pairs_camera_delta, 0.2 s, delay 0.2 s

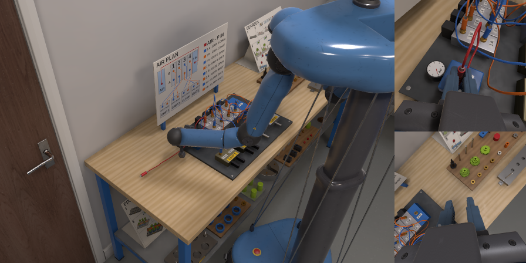R 486 -417 1865, -11 24 96, 98 -13 14, 24. L -16 13 1801, 34 -4 94, 90 30 -31, 11. Base. Camera 1279, 2 -75 -66

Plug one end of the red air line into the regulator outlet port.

R: position x=-2 y=+0 z=+0 rotation rx=+0.0 ry=+0.1 rz=-0.1 | L: position x=-1 y=+12 z=+9 rotation rx=-1.2 ry=-0.3 rz=+0.1 grip=-11 | base forward=+0 left=+0 turn_left=+0.0
